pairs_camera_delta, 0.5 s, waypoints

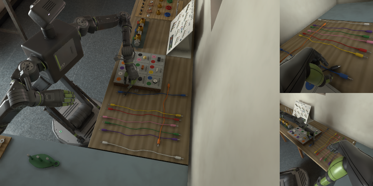R -377 16 1050, -10 11 99, 98 -13 12, 96, tips 15 -12 123, 21 106 124, 4 106 125, -13 107 122, -28 104 102. L -85 -53 1492, -32 74 59, -66 -62 42, 14, tips 15 -26 124, 15 -67 126, 6 -44 74, -10 -41 66, -22 -39 60. Base. Camera 1247, 2 -59 -81

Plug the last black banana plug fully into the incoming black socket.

R: position x=+0 y=+0 z=+0 rotation rx=+0.0 ry=+0.0 rz=+0.0 thumb thumb_x=+0 thumb_y=+0 thumb_z=+0 | L: position x=+0 y=+30 z=+9 rotation rx=-2.8 ry=-6.6 rz=-4.4 grip=+1 thumb thumb_x=+0 thumb_y=+0 thumb_z=+0 index index_x=-1 index_y=+0 index_z=+0 middle middle_x=+0 middle_y=+0 middle_z=-1 ring ring_x=+0 ring_y=+0 ring_z=+0 little little_x=+0 little_y=+0 little_z=-1 | base forward=+0 left=+0 turn_left=+0.0
